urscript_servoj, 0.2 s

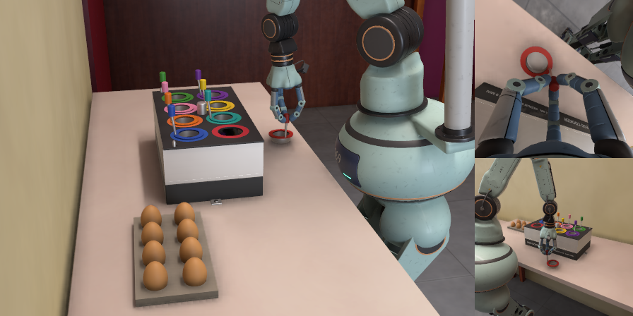R joints 51 22 142 12 17 -156, 151 -230 87, -9 4 -100, -6 100 5, 11, tips 0 -14 146, 12 7 146, -12 7 146. Torso joints 284. Base. Camera 589 1263 655, -18 -90 -41, -98 20 -1
servoj([0.8853, 0.3872, 2.4706, 0.2012, 0.2949, -2.7153])
rq_move(235)
set_thumb([0.000, -0.014, 0.146])
set_index([0.012, 0.007, 0.146])
set_middle([-0.012, 0.007, 0.146])
set_torso([0.284])
set_base([0.000, 0.000, 0.0000])

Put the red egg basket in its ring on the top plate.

servoj([0.8875, 0.3637, 2.4726, 0.1883, 0.3157, -2.7039])
rq_move(255)
set_thumb([0.000, -0.004, 0.141])
set_index([-0.001, 0.000, 0.139])
set_middle([0.000, 0.000, 0.139])
